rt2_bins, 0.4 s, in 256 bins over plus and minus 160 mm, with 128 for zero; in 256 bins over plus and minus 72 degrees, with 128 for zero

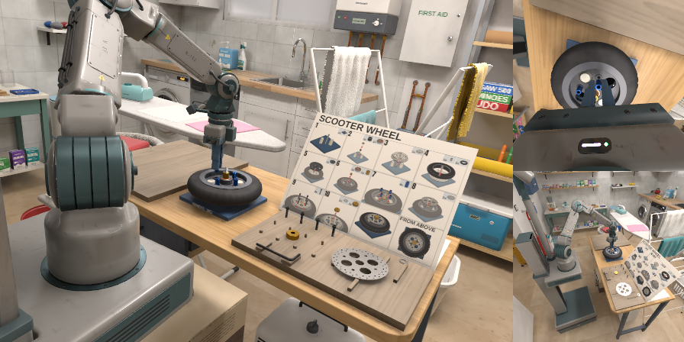R 544 102 102, 0 0 -100, 97 26 0, 11. Base. Camera -304 -491 482, 82 45 -35, 51 -85 10

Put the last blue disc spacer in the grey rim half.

0 129 126 116 145 132 128 255 128 128 128
